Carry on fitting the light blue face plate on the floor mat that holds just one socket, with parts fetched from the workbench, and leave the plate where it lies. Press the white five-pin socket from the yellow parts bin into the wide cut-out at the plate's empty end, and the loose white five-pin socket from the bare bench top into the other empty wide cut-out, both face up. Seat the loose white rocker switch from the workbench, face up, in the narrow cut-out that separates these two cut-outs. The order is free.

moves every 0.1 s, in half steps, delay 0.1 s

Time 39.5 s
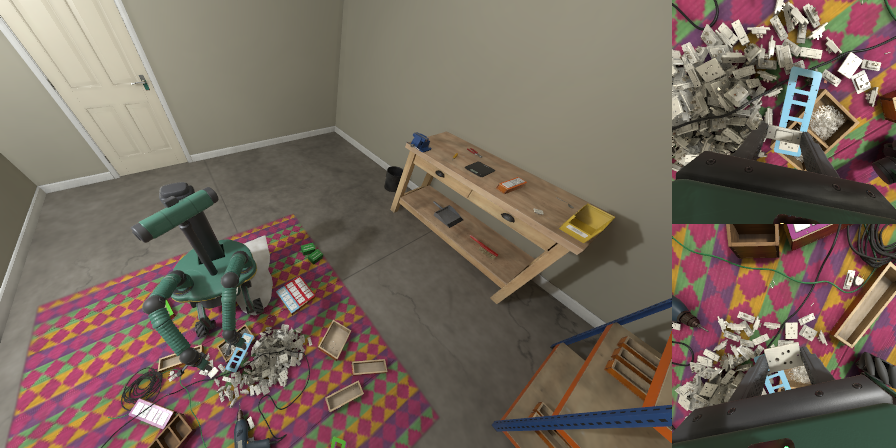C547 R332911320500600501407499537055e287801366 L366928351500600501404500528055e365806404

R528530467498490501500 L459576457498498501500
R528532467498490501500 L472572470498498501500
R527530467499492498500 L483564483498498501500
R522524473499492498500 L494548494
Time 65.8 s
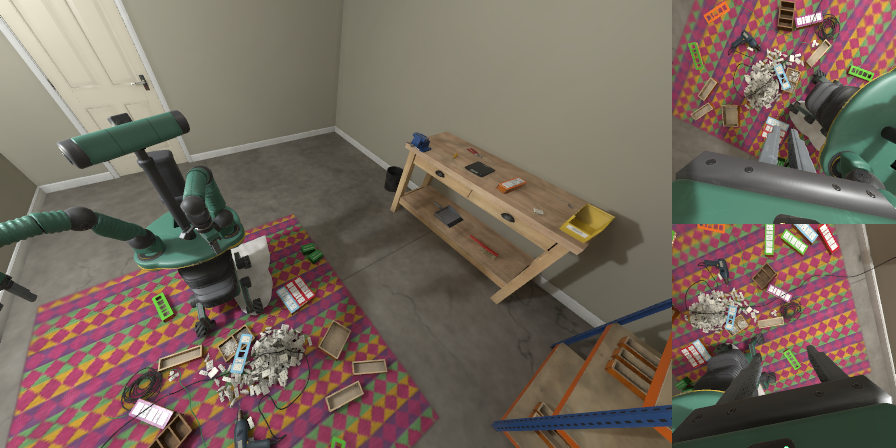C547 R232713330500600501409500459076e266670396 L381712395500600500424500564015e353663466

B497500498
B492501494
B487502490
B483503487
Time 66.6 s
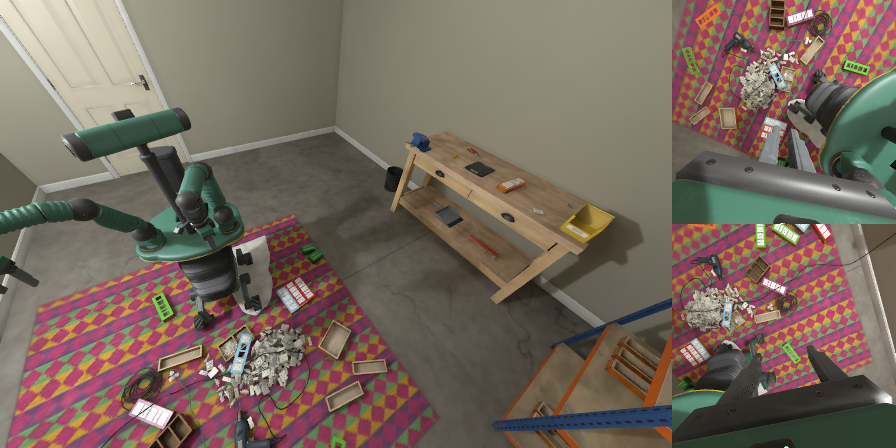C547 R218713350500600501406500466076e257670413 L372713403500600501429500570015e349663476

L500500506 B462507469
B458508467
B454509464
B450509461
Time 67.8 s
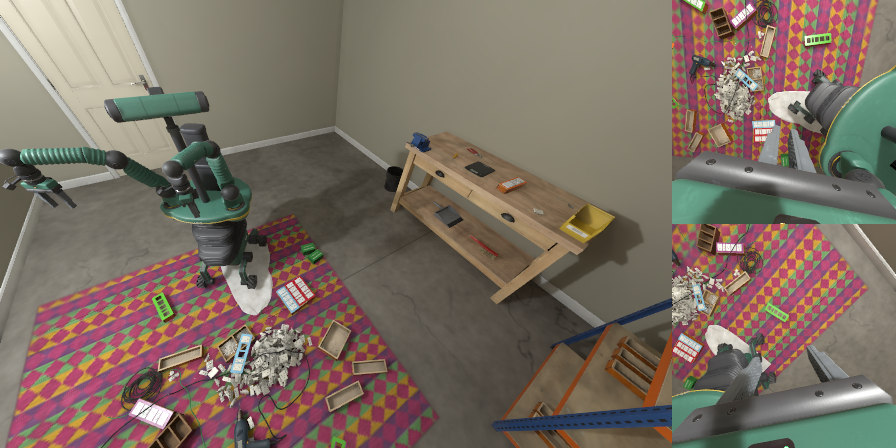C547 R172713466500600501400500505076e233670509 L334712455500600501462500592015e342663531

B430514446
B429514445
B429514445
B429515445
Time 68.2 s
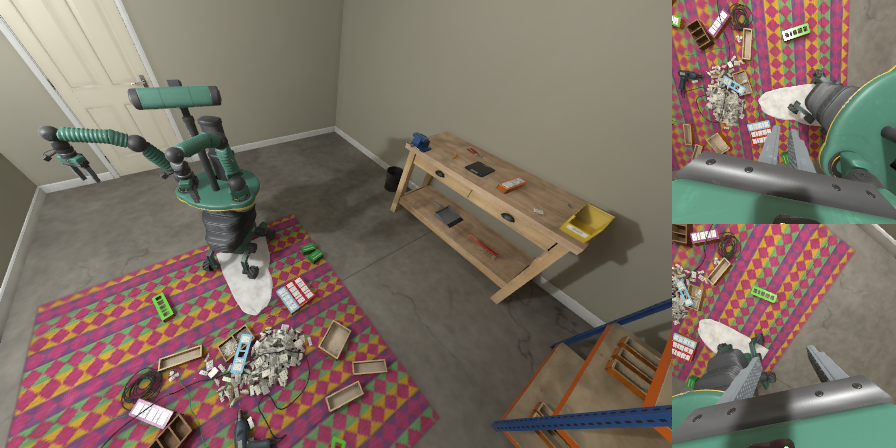C547 R166713523501600500403501522076e235670552 L324711484501600499479501598015e346663554

B429516445
B430516445
B431515445
B432514446
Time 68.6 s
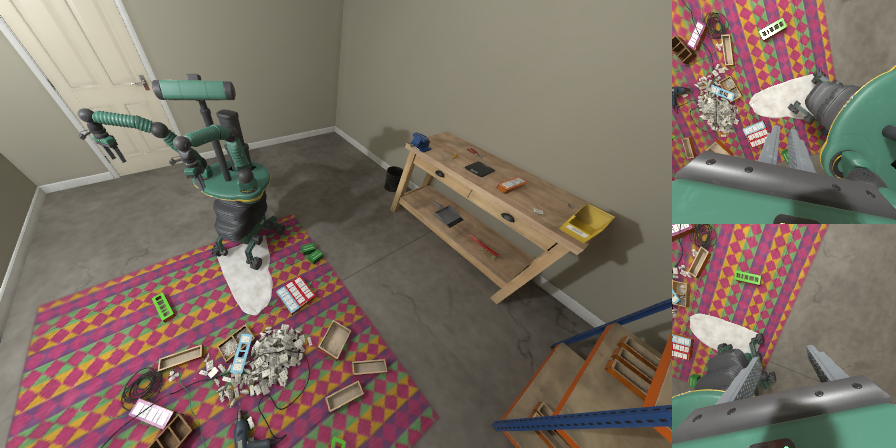C547 R173712575500600500408500539076e245670594 L322712509500600500496500600015e355663576

B433513447
B434513448
B436513450
B439512452
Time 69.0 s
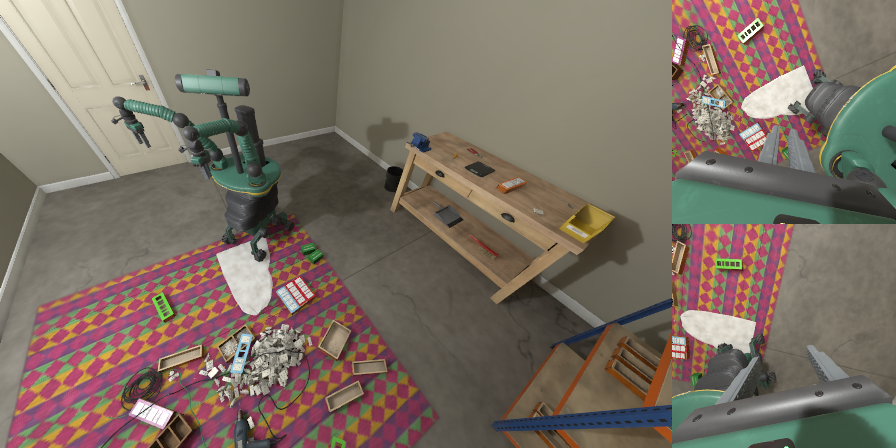C547 R186712624500600500415500553076e260670631 L322712536500600500512500599015e366663596

B441512454
B444511456
B446510458
B449509461
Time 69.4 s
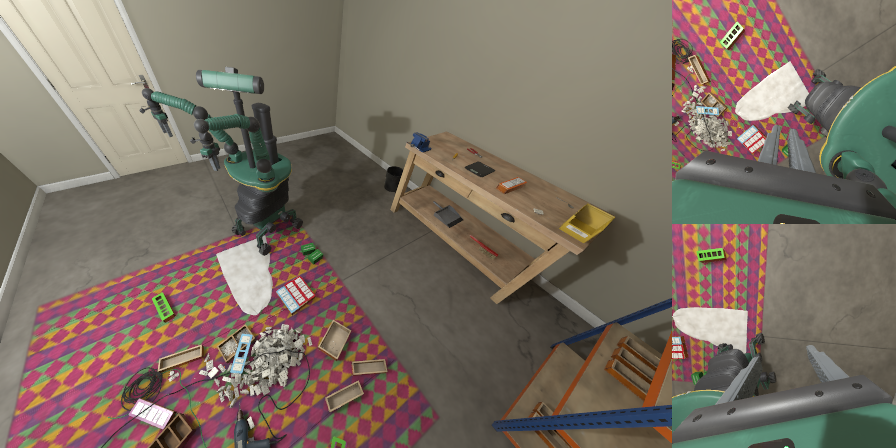C547 R204712664500600500424500564076e277670661 L326712557500600500526500597015e377663611

B453509463
B457509466
B461508470
B465508472
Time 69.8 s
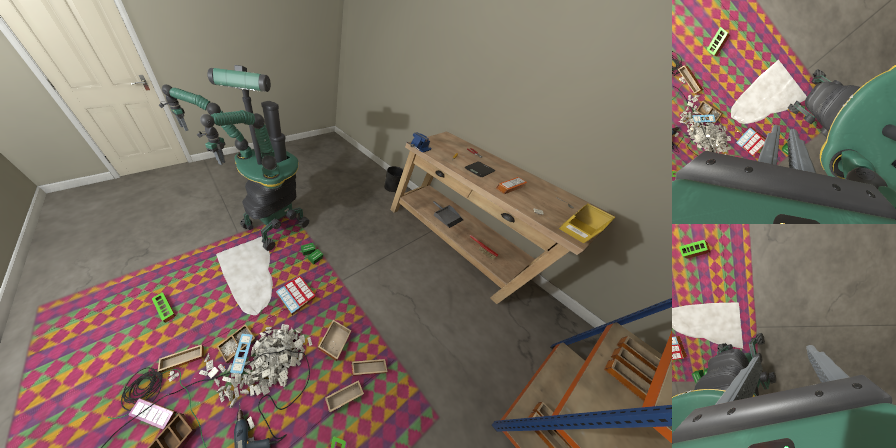C547 R221712693500600500431500572076e295669682 L332712574500600500535500593015e388663623

B469507474
B473504479
B478502483
B482502486
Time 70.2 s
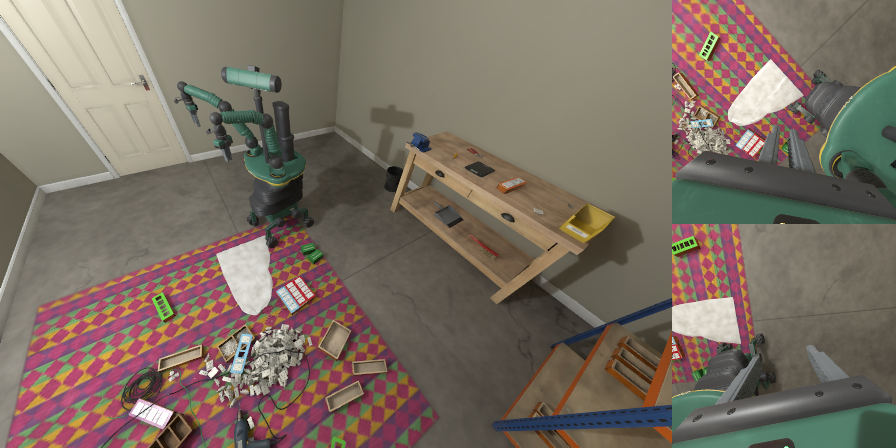C547 R232713711500600500436500577076e305670694 L334713584500600500542500591015e395663628

B487502490
B491502494
B496501497
B498501498
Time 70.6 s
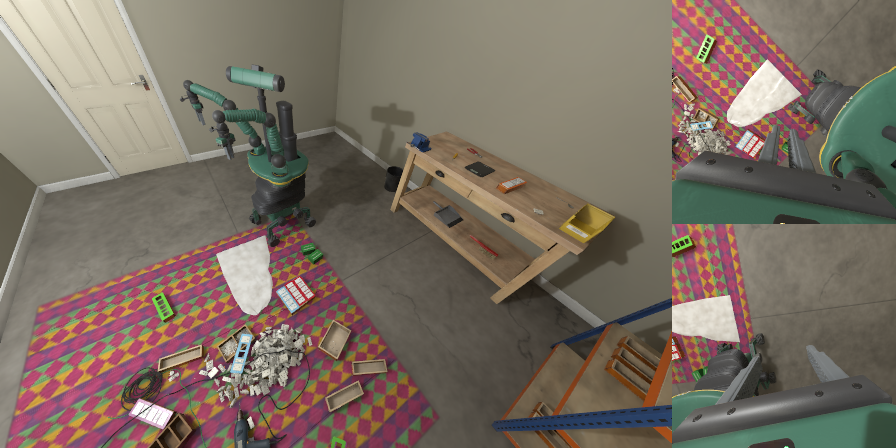C547 R237713716500600500438500578076e309670698 L336712587500600500544500590015e397663630

B496501496
B492501492
B488502489
B484504485
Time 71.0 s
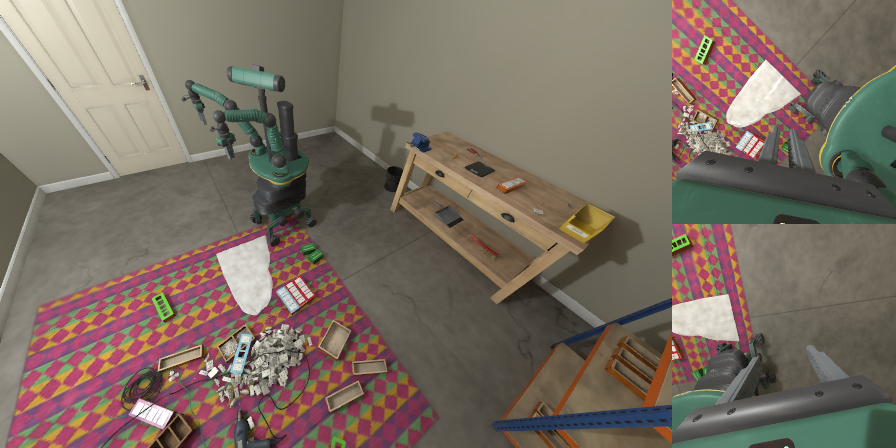C547 R241713721500600500440500580076e312670702 L337712590500600500546500589015e399663631

B481505481
B477505477
B473506474
B470507471
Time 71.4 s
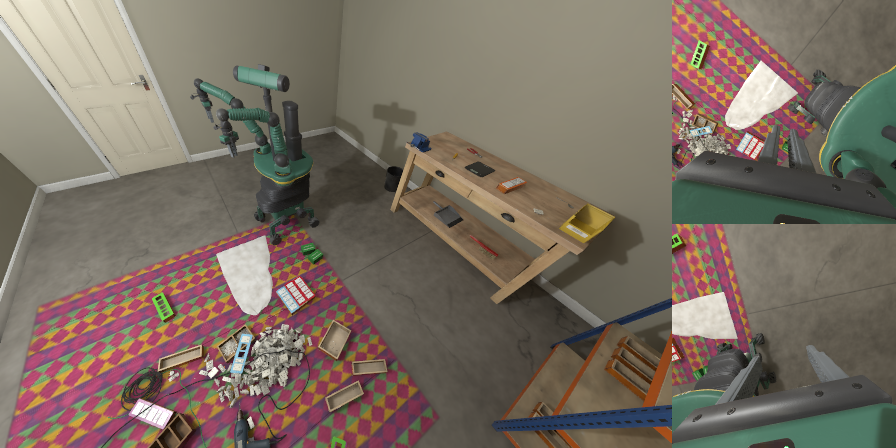C547 R253713735501600500445500584076e324670711 L340713598500600500552500585015e405663635

B467508467
B463509464
B460510461
B457511457
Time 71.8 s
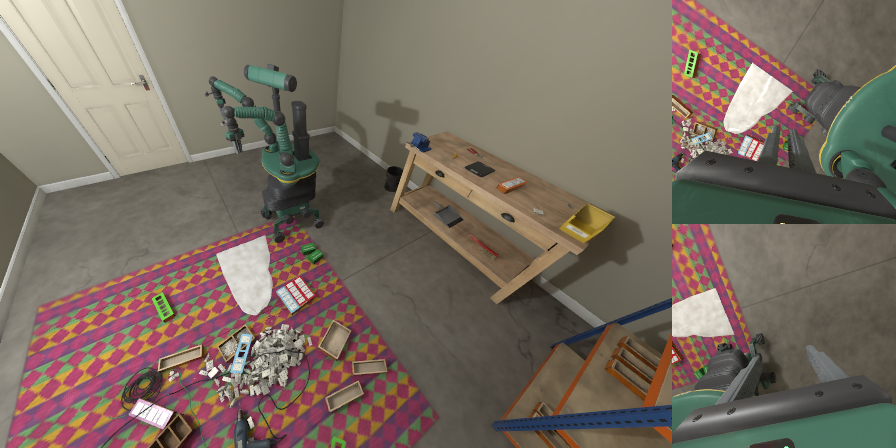C547 R276713757501600500455500589076e343670725 L346712611500600500561500579015e415663640

B454512454
B451512452
B448513450
B446514447
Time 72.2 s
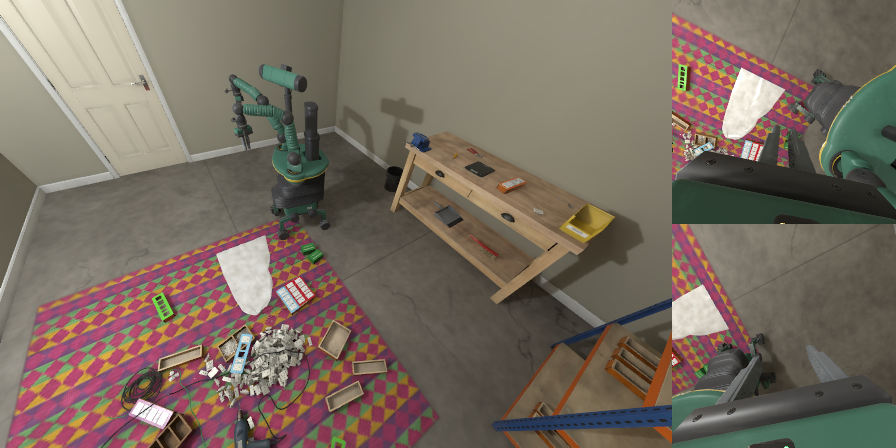C547 R309713782500600500469500595076e371670740 L357712626500600500573500569015e430663645

B444515444
B442515442
B439516440
B437517438
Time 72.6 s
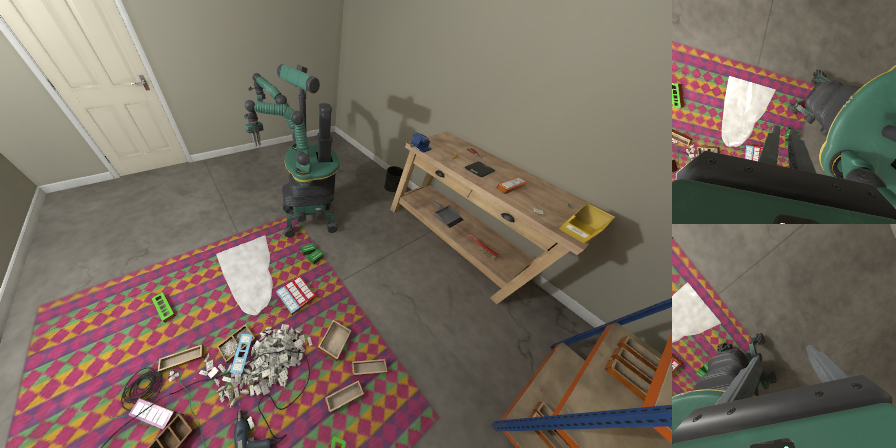C547 R354713804500600500487500599076e407670752 L373713643500600500584500554015e448663648

B436517437
B435518436
B433518434
B432519432
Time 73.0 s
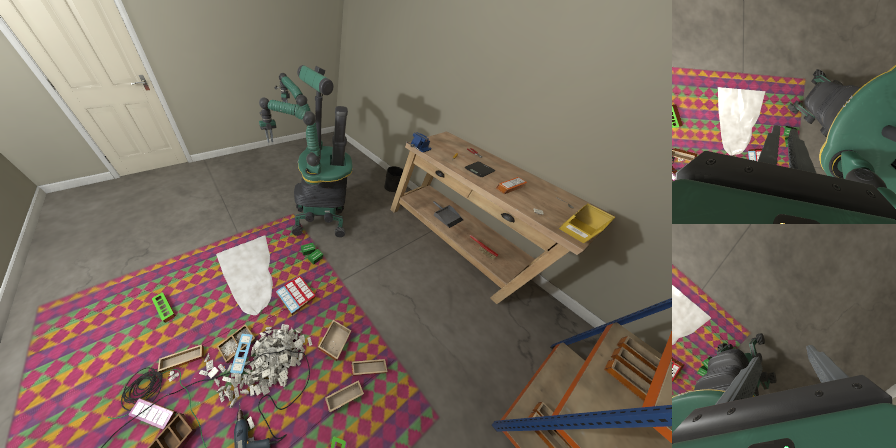C547 R408713819500600500507500600076e449670757 L394713657500600500593500536015e468663647

B431519431
B430519431
B430519431
B430520430
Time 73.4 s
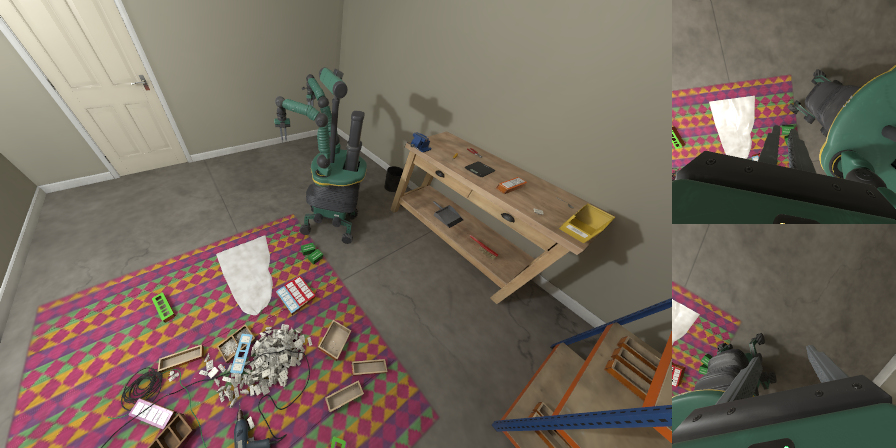C547 R468713823500600500528500596076e494670753 L419712668500600499599500516015e489663642

B429519429
B429520430
B430520432
B430519431
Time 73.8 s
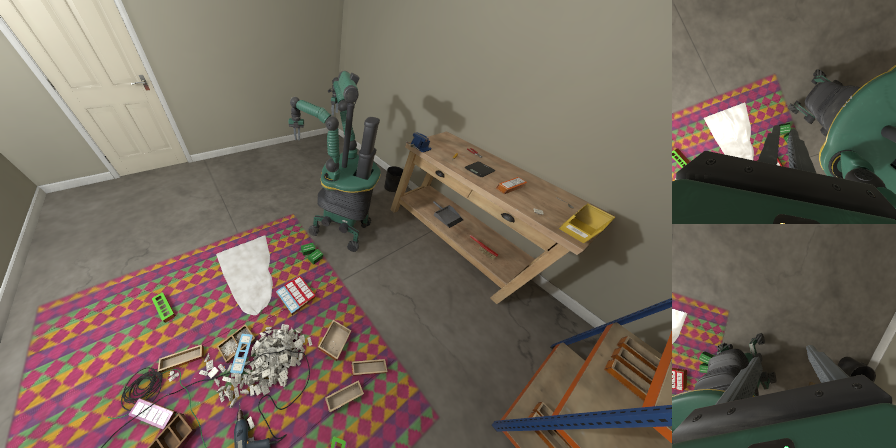C547 R527713813501600500549500587076e539670740 L445713673500600500600500494015e510663633

B431519431
B431519432
B432518433
B434518434
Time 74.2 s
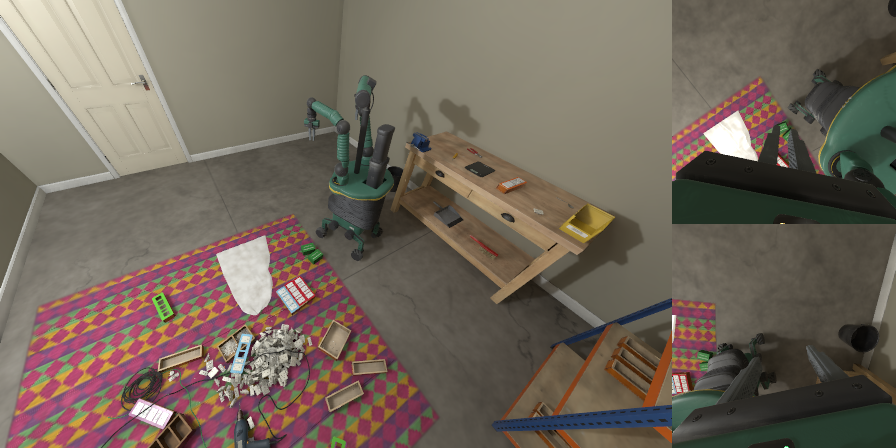C547 R583713792500600499566500575076e578670718 L473713672500600499596500472015e527663619

B436518436
B437517438
B438516439
B440516441
